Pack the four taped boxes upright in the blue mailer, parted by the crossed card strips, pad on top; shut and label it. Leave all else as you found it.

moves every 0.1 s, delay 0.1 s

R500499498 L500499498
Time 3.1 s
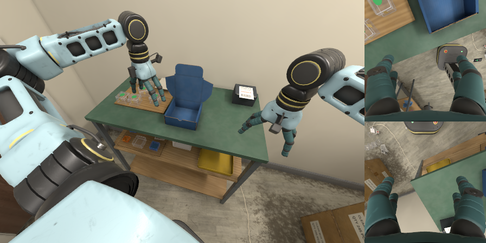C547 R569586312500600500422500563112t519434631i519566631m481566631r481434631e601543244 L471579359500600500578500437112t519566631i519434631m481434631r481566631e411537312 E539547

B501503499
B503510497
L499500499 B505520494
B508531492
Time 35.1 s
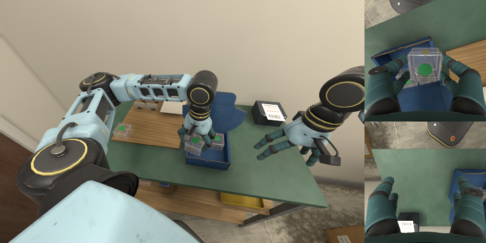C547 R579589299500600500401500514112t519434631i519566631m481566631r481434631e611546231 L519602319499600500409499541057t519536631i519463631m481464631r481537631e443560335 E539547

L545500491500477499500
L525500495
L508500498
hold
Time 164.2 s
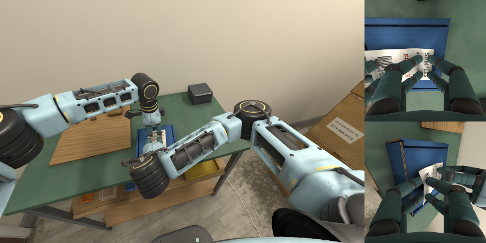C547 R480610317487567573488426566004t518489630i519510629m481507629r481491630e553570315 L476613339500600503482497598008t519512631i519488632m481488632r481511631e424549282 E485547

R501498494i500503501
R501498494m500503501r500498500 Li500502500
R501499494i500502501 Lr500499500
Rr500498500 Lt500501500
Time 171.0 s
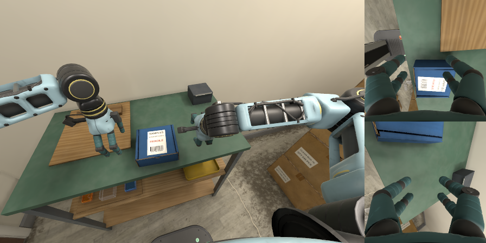C547 R520601332489582556485443580051t518467631i519533631m481533631r481467631e603553303 L447596315500600500481500598075t519546631i519455631m481455631r481545631e394541260 E485547

hold
hold
hold
hold
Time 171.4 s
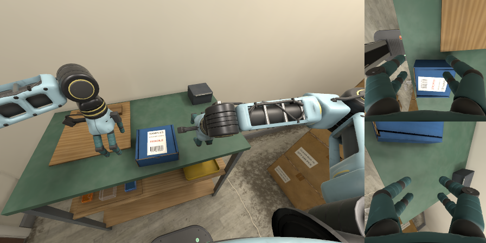C547 R520601332489582556484443580051t518467631i519533631m481533631r481467631e603553303 L447596315500600500481500598075t519546631i519455631m481455631r481545631e394541260 E485547

done
